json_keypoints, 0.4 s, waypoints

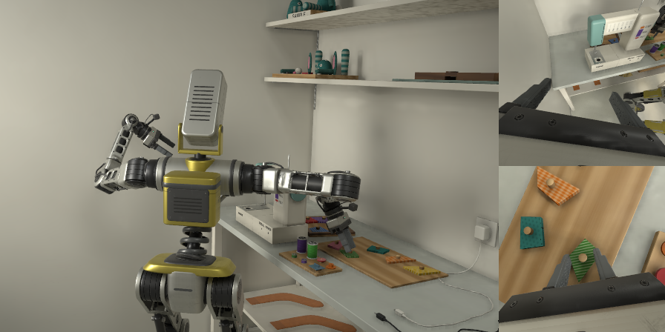R 160 -534 39, -17 -45 -88, -94 34 0, 42. L 489 238 317, 28 -77 -57, -96 -18 -23, 110. Base. Camera -1688 -405 646, 98 13 -17, 14 -99 3
{"right": {"points": [180.3, -480.0, 144.2, 189.4, -544.6, 38.8, 130.7, -523.2, 39.1]}, "left": {"points": [455.0, 330.2, 385.4, 426.7, 225.9, 302.1, 551.1, 249.3, 332.0]}, "base": [0.0, 0.0, 0.000]}

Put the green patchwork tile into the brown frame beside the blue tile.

{"right": {"points": [179.8, -479.7, 139.1, 189.4, -544.4, 33.8, 130.6, -523.4, 34.1]}, "base": [-0.1, 0.0, 0.000]}
